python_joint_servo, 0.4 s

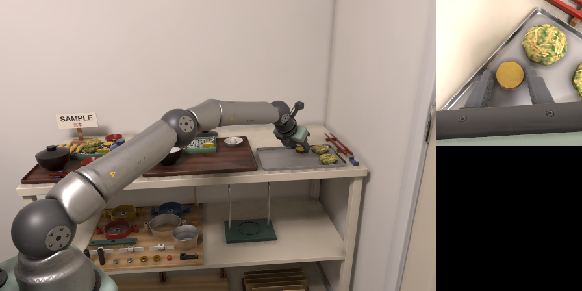R joints -4 68 -30 36 43 39 -23, 910 -50 844, 67 1 -74, 2 -100 0, 44. Torso joints 383. Base. Camera -138 -672 1333, 66 65 -37, 69 -72 -4
arm.servo_j([-0.078, 1.195, -0.522, 0.633, 0.754, 0.687, -0.393])
arm.gripper.move(0.044)
torso.move(0.383)
base.move(0.000, 0.000, 0.000)

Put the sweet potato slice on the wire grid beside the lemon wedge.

arm.servo_j([-0.070, 1.209, -0.519, 0.609, 0.755, 0.693, -0.393])
arm.gripper.move(0.043)
